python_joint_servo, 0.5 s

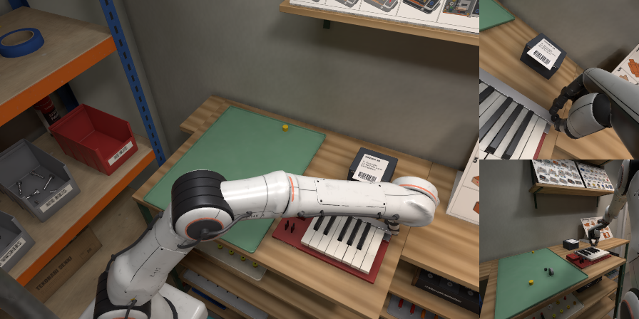R joints 53 32 78 19 58 -83, 565 -486 946, -2 -1 -100, 100 -7 -2, 0, tips 8 54 176, 33 76 178, 9 63 98, -14 58 88, -31 58 79. Torso joints 443. Base. Camera -86 -450 1801, 58 38 -71, 47 -88 -9
arm.servo_j([0.925, 0.560, 1.357, 0.340, 1.019, -1.451])
arm.gripper.move(0.000)
arm.move_thumb(0.008, 0.054, 0.176)
arm.move_index(0.033, 0.076, 0.178)
arm.move_middle(0.009, 0.063, 0.098)
arm.move_ring(-0.014, 0.058, 0.088)
arm.move_little(-0.031, 0.058, 0.079)
torso.move(0.443)
base.move(0.000, 0.000, 0.000)

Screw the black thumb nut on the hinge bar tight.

arm.servo_j([0.924, 0.559, 1.359, 0.340, 1.015, -1.449])
arm.move_thumb(0.025, 0.060, 0.174)
arm.move_index(0.025, 0.071, 0.175)
arm.move_little(-0.030, 0.057, 0.079)
